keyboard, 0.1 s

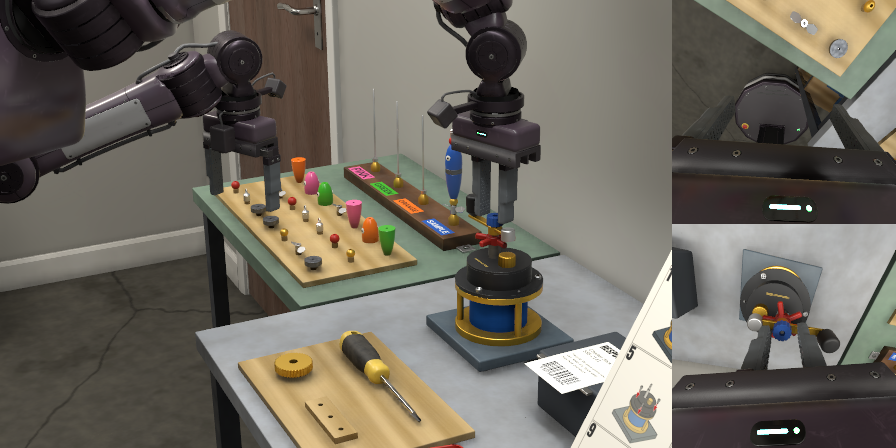R 185 513 1350, 0 100 0, -63 0 78, 30. L -159 561 1577, 0 100 0, 75 0 -67, 110. Base. Camera 693, -1 36 93, 100 4 0

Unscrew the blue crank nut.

R> x27
